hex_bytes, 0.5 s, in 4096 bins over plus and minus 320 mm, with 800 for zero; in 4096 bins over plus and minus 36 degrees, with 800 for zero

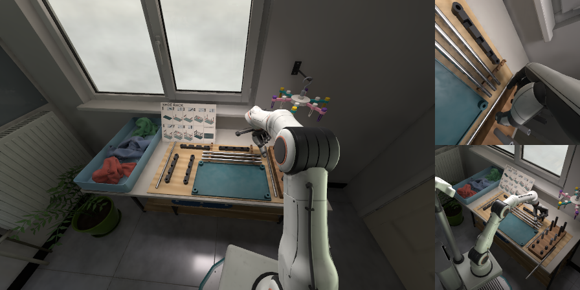R 283 645 645, 41 85 -33, 10 32 94, 51, tips 22 17 177, 21 116 178, 9 62 105, -14 57 93, -30 55 85. Base. Camera 770, 0 68 73, 100 0 0

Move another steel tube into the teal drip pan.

719ACC8A8754656815A04800800800800800800800800800800800800800800800800800800
